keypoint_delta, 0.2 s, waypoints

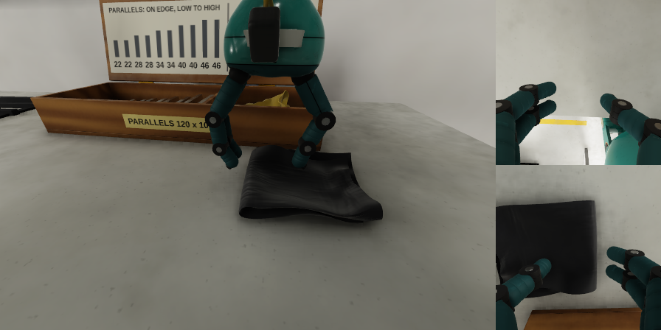R 22 111 218, -1 100 0, -99 -1 13, 62, tips 0 -40 145, 12 40 147, -12 39 146. L -274 -32 176, 1 100 1, 99 0 -13, 49, tips 0 33 145, 12 -32 147, -12 -33 146. Base. Head 8 30. Camera 154, 0 50 87, 100 0 0

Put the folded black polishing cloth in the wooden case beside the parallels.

R497509501504500500495500500t500498500i500501500m500501500 L500500500505500499496500501t500500500i500500500m500499500 B500500500 E500500
